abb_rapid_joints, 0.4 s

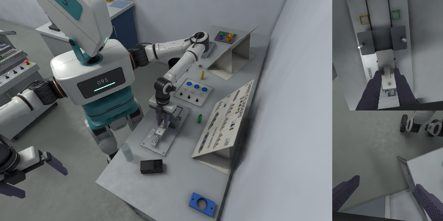R joints 106 62 -77 100 -77 115 -137, 419 -336 267, 0 0 -100, 0 100 0, 128. L joints 115 57 -116 136 -86 70 -164, 332 186 92, 6 -11 -99, 86 50 0, 29. Torso joints 381. Base. Camera 815 -58 872, -55 31 -77, 53 85 -4
T_ROB_R: MoveAbsJ [106.0,61.5,-76.8,100.2,-76.6,115.1,-137.4], vmax, fine, tool0;
T_ROB_R: g_MoveTo 128.0;
T_ROB_L: MoveAbsJ [114.7,57.2,-116.2,135.7,-86.4,70.1,-164.4], vmax, fine, tool0;
T_ROB_L: g_MoveTo 28.8;
Set_torso [380.5];
Set_base [0.0,0.0,0.0];

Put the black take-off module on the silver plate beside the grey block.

T_ROB_R: MoveAbsJ [106.1,61.4,-76.8,100.1,-76.6,115.2,-137.4], vmax, fine, tool0;
T_ROB_L: MoveAbsJ [121.7,57.6,-112.2,134.5,-76.3,75.2,-166.9], vmax, fine, tool0;
Set_torso [379.5];
